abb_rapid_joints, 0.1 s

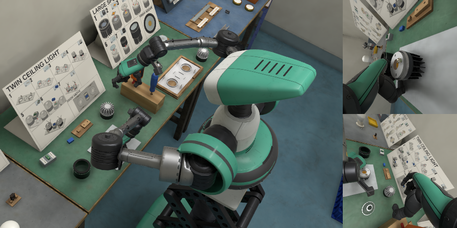R joints 78 47 -70 113 71 -66 19, 487 -58 195, 0 0 -100, 70 71 0, 39, tips 15 9 115, 15 84 116, 6 43 74, -10 40 66, -21 39 59. L joints 89 24 -117 106 62 -106 124, 379 151 7, -31 31 -90, -71 -70 1, 0, tips 18 -35 106, 19 -55 107, 6 -43 71, -10 -41 63, -21 -40 57. Torso joints 268. Base. Camera -48 891 1384, 20 -61 -77, -84 -51 18
T_ROB_R: MoveAbsJ [77.9,47.2,-69.7,112.7,70.5,-65.6,18.6], vmax, fine, tool0;
T_ROB_R: g_MoveTo 39.4;
T_ROB_R: Set_thumb [15.2,9.5,115.2];
T_ROB_R: Set_index [15.2,84.4,116.4];
T_ROB_R: Set_middle [6.5,43.3,74.0];
T_ROB_R: Set_ring [-9.8,40.1,66.0];
T_ROB_R: Set_little [-20.9,39.3,59.2];
T_ROB_L: MoveAbsJ [88.8,24.0,-116.8,106.0,61.6,-105.7,124.1], vmax, fine, tool0;
T_ROB_L: g_MoveTo 0.0;
T_ROB_L: Set_thumb [17.6,-35.0,106.1];
T_ROB_L: Set_index [18.8,-55.1,107.2];
T_ROB_L: Set_middle [6.2,-43.5,71.1];
T_ROB_L: Set_ring [-9.7,-40.6,63.0];
T_ROB_L: Set_little [-21.0,-39.9,57.0];
Set_torso [268.3];
Set_base [0.0,0.0,0.0];

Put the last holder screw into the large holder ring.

T_ROB_R: g_MoveTo 39.2;
T_ROB_R: Set_thumb [15.6,8.9,115.1];
T_ROB_R: Set_middle [6.5,43.3,74.1];
T_ROB_R: Set_ring [-9.8,40.1,66.5];
T_ROB_R: Set_little [-20.7,39.3,59.3];
T_ROB_L: MoveAbsJ [88.8,24.1,-116.8,106.0,61.7,-105.7,124.0], vmax, fine, tool0;
T_ROB_L: Set_thumb [17.6,-35.3,105.4];
T_ROB_L: Set_index [18.7,-53.7,107.0];
T_ROB_L: Set_middle [6.1,-43.5,70.6];
T_ROB_L: Set_ring [-9.7,-40.7,62.4];
T_ROB_L: Set_little [-21.1,-39.8,57.3];
